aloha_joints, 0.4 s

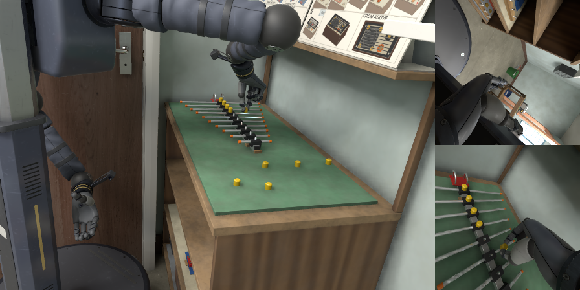R joints 83 66 -103 116 42 -56 71, 524 -292 884, 0 0 -100, 100 -6 0, 4, tips 15 32 124, 16 58 125, 7 45 63, -10 42 56, -22 42 51. L joints -6 4 -58 43 104 -70 12, 0 -103 621, -67 -57 48, 5 61 79, 96, tips 15 12 123, 21 -106 124, 4 -106 125, -13 -107 122, -28 -104 102. Torso joints 695. Base. Camera -488 -865 1217, 77 51 -38, 58 -81 9
[-0.106, 0.065, -1.007, 0.748, 1.822, -1.215, 0.205, 1.00, 0.015, 0.012, 0.123, 0.021, -0.106, 0.124, 0.004, -0.106, 0.125, -0.013, -0.107, 0.122, -0.028, -0.104, 0.102, 1.441, 1.159, -1.801, 2.018, 0.730, -0.972, 1.237, 0.04, 0.015, 0.032, 0.124, 0.016, 0.058, 0.125, 0.007, 0.045, 0.063, -0.010, 0.042, 0.056, -0.022, 0.042, 0.051, 0.695, 0.000, 0.000, 0.000]

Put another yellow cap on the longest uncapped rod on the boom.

[-0.105, 0.062, -1.007, 0.742, 1.822, -1.215, 0.202, 1.00, 0.015, 0.012, 0.123, 0.021, -0.106, 0.124, 0.004, -0.106, 0.125, -0.013, -0.107, 0.122, -0.028, -0.104, 0.102, 1.418, 1.039, -1.811, 2.006, 0.679, -1.000, 1.306, 0.00, 0.016, 0.043, 0.121, 0.018, 0.048, 0.122, 0.007, 0.045, 0.063, -0.011, 0.044, 0.055, -0.022, 0.042, 0.051, 0.695, 0.000, 0.000, 0.001]
